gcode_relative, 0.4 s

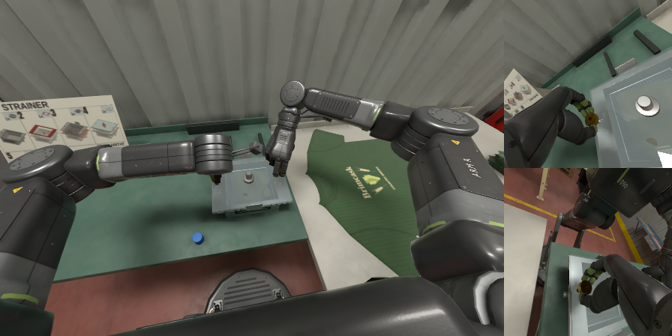R 408 -164 125, 0 0 -100, -87 50 0, 22, tips 15 28 124, 24 64 125, 6 65 125, -10 42 56, -22 42 51. L 409 52 126, -3 8 -100, -97 -26 0, 21, tips 15 -28 124, 24 -65 125, 6 -63 125, -10 -43 56, -22 -42 51. Base. Head -9 49. Camera 78 -13 555, 63 -10 -77, -16 -99 0

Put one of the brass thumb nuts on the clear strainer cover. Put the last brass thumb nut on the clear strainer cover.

T1 G91 G1 X0.5 Y-0.6 Z-7.0 A0.0 B0.0 C0.0 S6.5
T2 G91 G1 X-0.2 Y-0.7 Z-7.8 A0.0 B0.0 C0.0 S6.5
